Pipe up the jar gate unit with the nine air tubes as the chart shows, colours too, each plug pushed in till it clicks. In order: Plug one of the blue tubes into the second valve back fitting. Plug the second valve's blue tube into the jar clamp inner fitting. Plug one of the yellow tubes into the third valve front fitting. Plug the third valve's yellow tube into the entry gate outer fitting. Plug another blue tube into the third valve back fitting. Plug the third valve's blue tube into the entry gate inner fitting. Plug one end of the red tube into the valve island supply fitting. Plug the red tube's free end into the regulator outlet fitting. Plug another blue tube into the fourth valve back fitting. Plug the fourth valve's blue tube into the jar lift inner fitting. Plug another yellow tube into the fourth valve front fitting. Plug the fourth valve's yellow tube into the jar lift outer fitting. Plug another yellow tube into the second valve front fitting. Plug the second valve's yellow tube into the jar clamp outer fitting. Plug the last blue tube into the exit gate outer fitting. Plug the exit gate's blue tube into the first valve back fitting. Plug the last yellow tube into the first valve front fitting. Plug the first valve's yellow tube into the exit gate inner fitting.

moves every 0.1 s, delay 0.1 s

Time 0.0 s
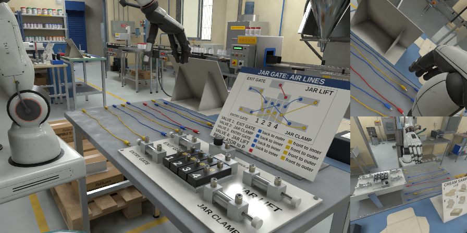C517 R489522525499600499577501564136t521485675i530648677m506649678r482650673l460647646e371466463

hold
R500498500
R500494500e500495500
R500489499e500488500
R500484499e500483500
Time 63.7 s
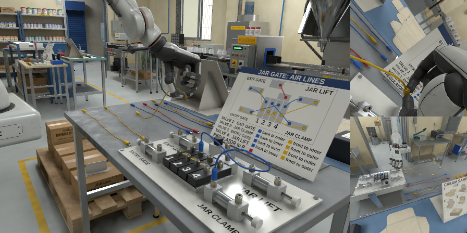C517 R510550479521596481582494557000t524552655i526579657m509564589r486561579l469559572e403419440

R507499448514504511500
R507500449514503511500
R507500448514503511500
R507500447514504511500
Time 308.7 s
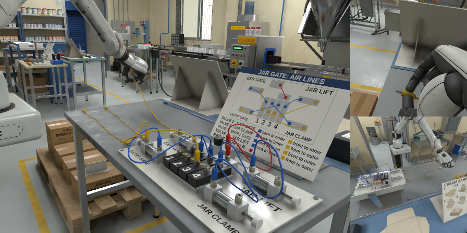C517 R447563614483588544590496544000t524552655i526578657m509564589r486561579l469559572e399446489

R492533517
R493535515500499501500
R494535512499499501500
R496531508
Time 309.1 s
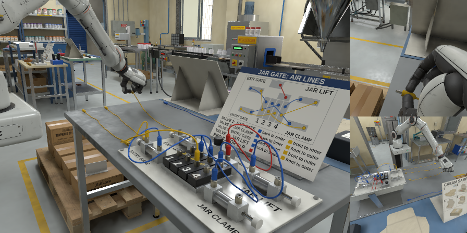C517 R443580621480589542589499546000t524552655i526578657m509564589r486561579l469559572e400459498

R499523505500500500500
R501516502
R501511500
R501505499t503521489i504481488
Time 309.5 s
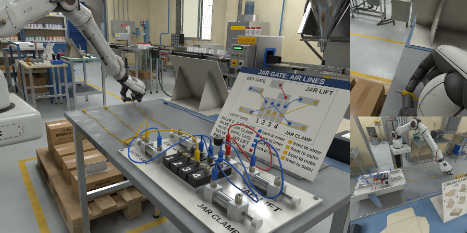C517 R442590623479589541589500546000t524552655i526578657m509564589r486561579l469559572e401468502

Rt502516492i503484491m500500499r500501499l500501499
R501499499t502512494i503488493m500501497r500501498
Rt501510495i502490495m500500498
Rm500500501r499500500
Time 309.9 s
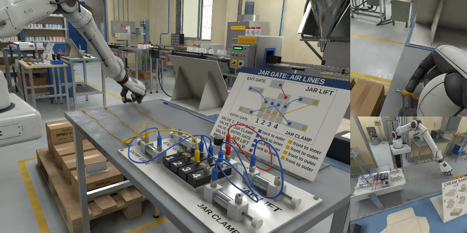C517 R442591623479589541589500546000t525552655i527579657m509565587r486562578l468560571e401470503

Rl501499501
R500498498
hold
R500498497
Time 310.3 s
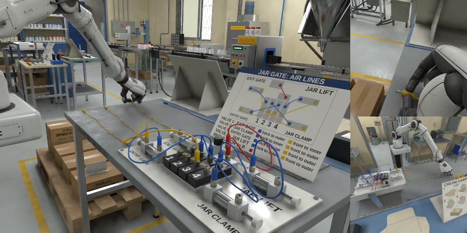C517 R442591623479589541589499546000t524552655i526579657m509565588r485562579l468560571e401470503

hold
hold
hold
R500498499t501505498i501495498
R500497499t501500500i500499500l500500501
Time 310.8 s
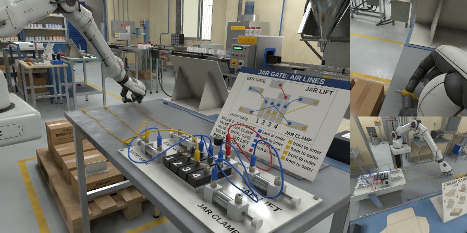C517 R443591623479589541589499546000t524552655i526579657m509565588r485562579l468559571e401469502

Rt500499500i500501500l500500501
R500497498t500498500i500502500l501500500
R500495498i500502499l501500500
R500490498t500496500i499505500m500499503r500499502l501499501
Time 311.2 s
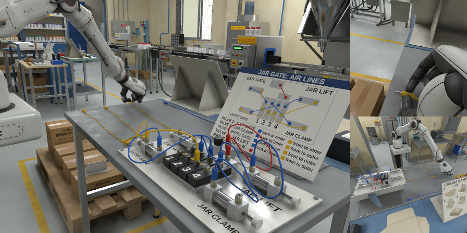C517 R443590623479589541589499546001t524550655i526580657m509565588r485562579l468559572e401469502

R499480498t500493500i499509500m500498509r501495505l500500504
R499467498501500499500t500495500i499508500m500497510r501497508l501498505
R499454497501500497500m500499510r500499505l502497508
R499449495500500495500m500500507r500502506l501498505
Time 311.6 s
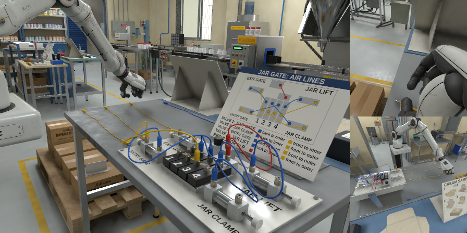C517 R443582623480588542589498546010t524544655i525588657m509562597r486558584l468559575e400463500

R500446492500500493500m500500505r500501505l500501504
R501449486499500492500r500500503l500500502
R503455475497501492500m500500502r500500503l501500502
R506461465495502492500r500499502
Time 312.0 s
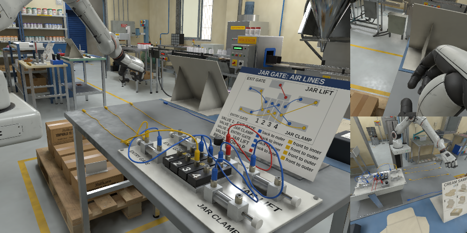C517 R444559620489590542589490545011t524544655i525590657m509561604r486559590l469557582e396449493

R509475456492503493500r500499502l501499502
R511487451490503493500
R512495448489503493500r500499501
R512498447488504492500
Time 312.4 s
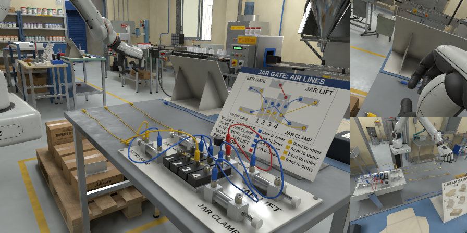C517 R448547602501594534589484543011t524544655i525590657m509562605r486558593l470556584e392436481

R511500448487504492500
R511501449487503492500
R512501448486503492500
R512500447486504492500
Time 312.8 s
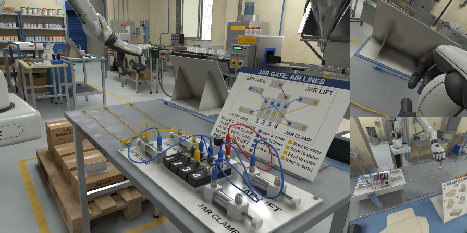C517 R453547580514598517589480541011t524544655i525590657m509562605r486557594l470555584e389428472

R511500448486504492500
R511500449486503492500
R512500449485503493500
R513500448485504493500
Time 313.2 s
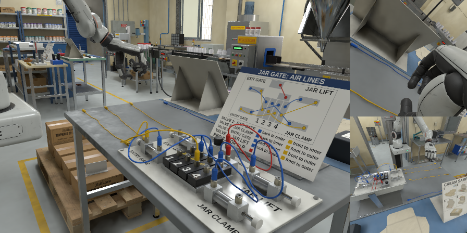C517 R458547556526597498588478541011t524544655i525590657m509562605r486557594l470555584e387424466

R513501447485504493500
R512502449485504493500
R512507449484504494500
R511513451483504495500
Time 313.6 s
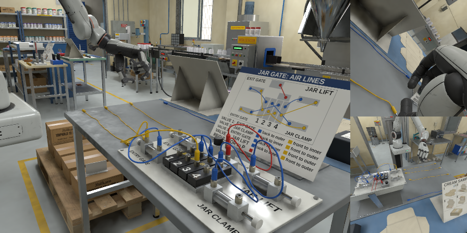C517 R464547533534591477588477541011t524544655i525590657m509562605r486557594l470555584e387422461

R511522454481504496500
R511530459480503497500
R509539464480502498500
R507544470480502499500
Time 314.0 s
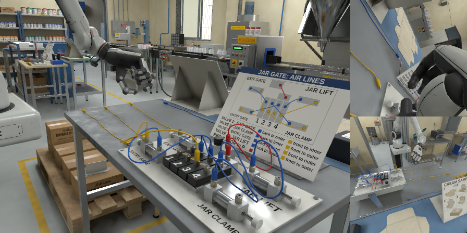C517 R468555512537580453589484542011t524544655i525590657m509562605r486557594l470555584e390425466

R506548474481501499500
R506548478483500499500
R504542481487500500500
R503531486492501501500
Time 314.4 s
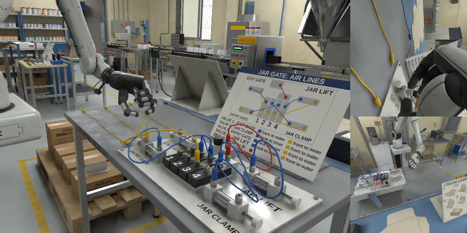C517 R471574500536564432590495543011t524544655i525590657m509562605r486557594l470555584e399439482

R501515492496500500500
R500505496499500500500
hold
R500499499
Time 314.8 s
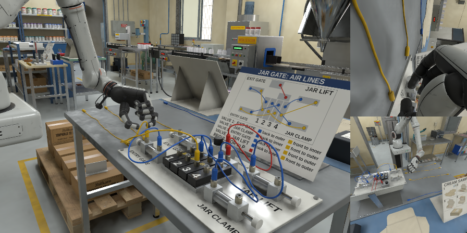C517 R471582496535558426590500543011t524544655i525590657m509562605r486557594l470555584e402447488

R500500499
R501509496500499500500
R502517494499498500500
R502518494
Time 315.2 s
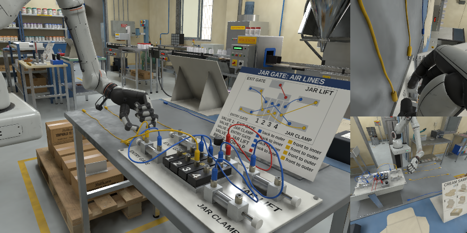C517 R472585495536558426590500544011t524544655i525590657m509562605r486557594l470555584e403448489

R501514497
R500510498
R500507498
R502503495
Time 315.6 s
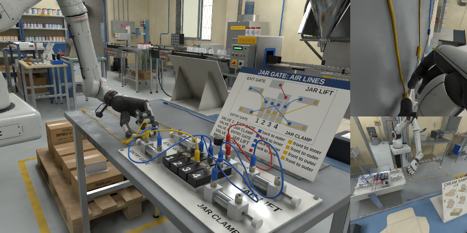C517 R472591494536557426590500544011t524544655i525590657m509562605r486557594l470555584e405453492

R503501492
R504500490
R504500490
R503501493
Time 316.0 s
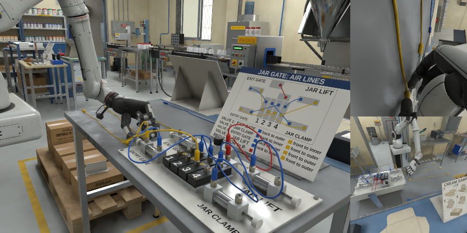C517 R474592491536557426590500544011t524544655i525590657m509562605r486557594l470555584e406453491

Rt501499500
R500501498
hold
hold
Rt501504500i500495500
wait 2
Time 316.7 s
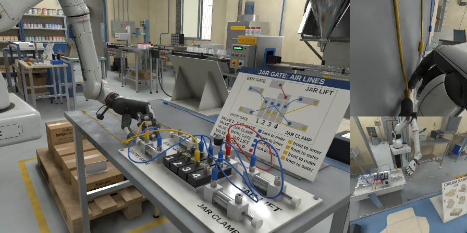C517 R474592490536557427590500545010t523544654i525589656m509562605r486557594l470555584e407453491

Rt501503500i501495500
Ri501495500
Ri501495500
Rt500503501i500494500
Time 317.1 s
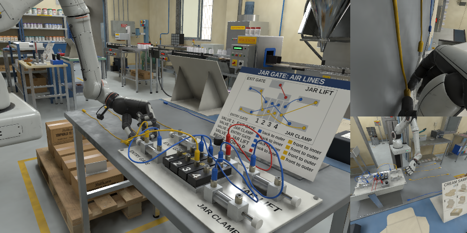C517 R474592490536557427590500545003t524548654i525585657m509562605r486557594l470555584e407453491

hold
Rt500504500i501494499
Rt501503498i501495497
R499502498t502511494i503487493m500500496r500500497l500500497
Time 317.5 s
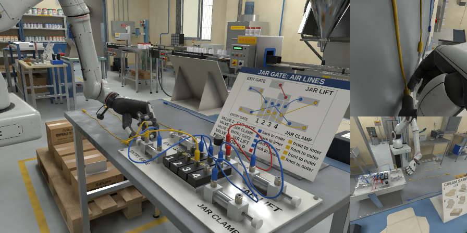C517 R474592490537557427590500545000t524551655i525582658m509562605r486557594l470555584e407453491

Rt503519490i504480488m500499495r500500496l501500496
Rt503521489i504478487m500500495r500500496l501501496
Rt503522489i504478487m500500495r500500496l501501496
R499500499t503522488m500500495r500500496
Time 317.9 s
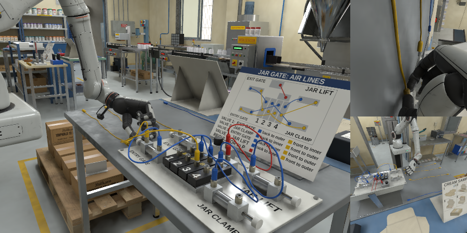C517 R475592490536557427590500544000t524552654i527580656m509561600r486557590l470556580e407453490

R499495498m500500496r500501496l500501497
R501484497502500500500m500500496r500501496l500501497
R503470496505499498500t503519490i504481489m500500496r499501496l500501497
R505461494510498497500t502514493i503485492m500500496r499501496l500501497
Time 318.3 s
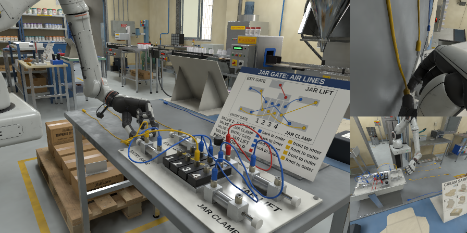C517 R474589490536558427590500545000t524552655i526580657m509561595r486558585l470557576e406450489

R507458491515498495500t502511494i502488494m500501496r500501496l500501497
R510460488517499495500t502513493i503486492r500501497
R512465486517500495500t502516492i503484491m500502498r500502498l500501499
R515470485518502496500t503518490i504482489
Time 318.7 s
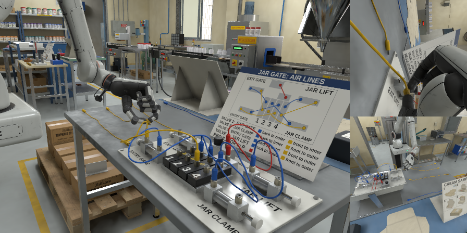C517 R478573487543569441588485545000t524552655i526580657m509562589r486559580l469559572e402434474

R518474483518503496500t503520489i504480488r499502499
R520477481518503496500i504481488
R521480480518503496500i504480488
R522483479518504497500t503523487i504478486
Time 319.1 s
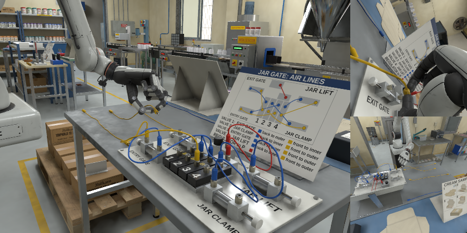C517 R485562482546580461588468536000t524552655i527580657m509564588r486561579l469560572e400424458

R523487478518505498500
R524489478518505498500t503521488i503480487
R524490478518505498500i504479487
R524490478518505499500t503523487i504478486
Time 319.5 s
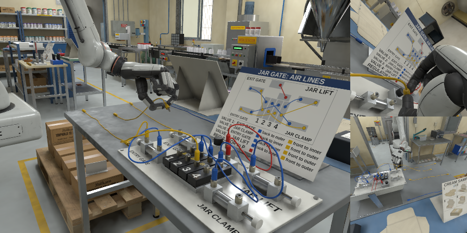C517 R495556474546587481588457520000t524552655i526580657m509564588r485561579l469560572e401420447

R524490477518506499500
R524490474518506500500
R523491473517505500500
R522492471517506501500
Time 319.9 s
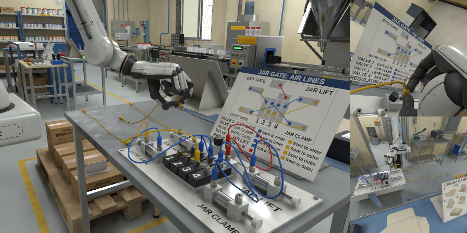C517 R506553465546589502589454500000t524552654i526580657m509564588r485561579l469560572e403419439

R521493468518506502500
R519493465518507502500
R516494461517507503500
R513496457516508504500
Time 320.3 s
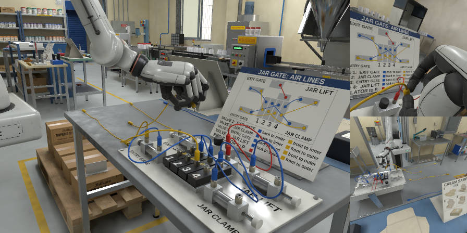C517 R515550452544587522589460480000t524552654i526580657m509564588r485561579l469560572e406419431

R510499454515508505500t505520489i504480488
R508503452514509506500t505522487i504478486
R507510449514510508500t504521489i504480488
R506519451513510510500t503522488
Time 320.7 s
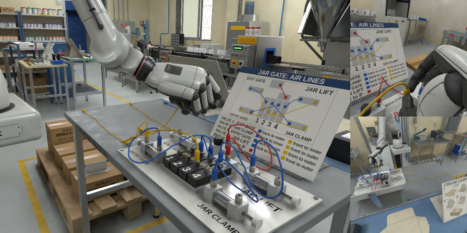C517 R519550433541583537588474461000t525552655i526579657m509564588r485561579l469560572e408420422

R506530457511509511500t503523487i504479487
R504535467508507510500i503478486
R502532480505504508500
R501521490502503505500
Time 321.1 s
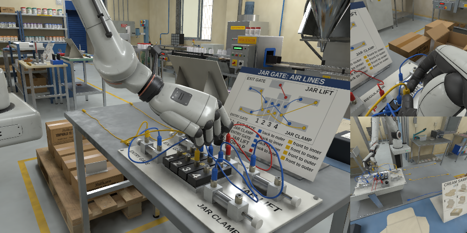C517 R521562415534581548585496447000t525552655i526579657m509564588r485561579l469560572e417426412

R500508497
hold
Rt503521488i503480488
Rt503517491i503484491m500501499r500501499l500500499
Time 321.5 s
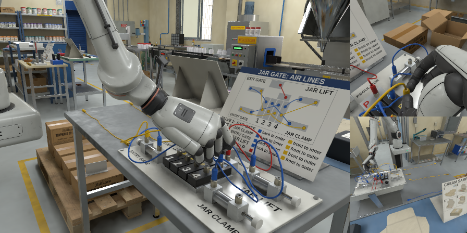C517 R521568413531581549584501445000t525552655i527580657m509564588r485561579l469560572e421429410

R499499500t502513493i501488493m500501498r500502498l500501498
Rt502510495i499490494m500501499r500501499l500501499
Rl501500500
Ri501490495m500500501r500500501l501499501
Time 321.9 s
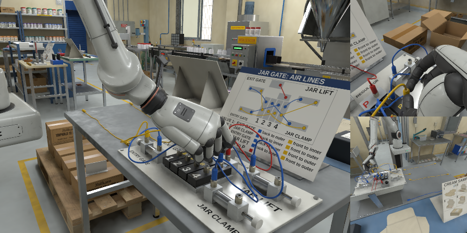C517 R521567412531582549584501445000t524552654i527580657m509565587r486562578l468560570e421429410

hold
R497504501
R494511502501500501500
R494514502502500501500t502511494m500499501l501500501
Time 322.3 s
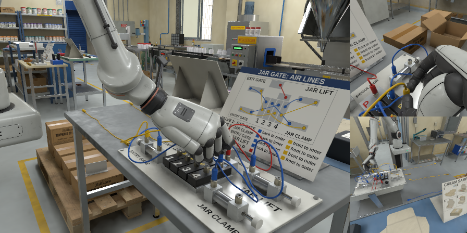C517 R521568413531582549584501445000t525552655i526579657m509565588r486562579l468560571e422429410

R497512501
R499507500
Rr500499500
hold
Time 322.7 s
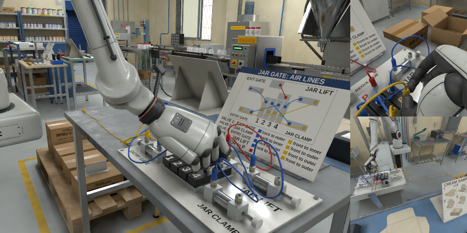C517 R520573413531581550584502445000t525552655i526579657m509564589r486562579l469560572e425432409

hold
hold
hold
R499499501
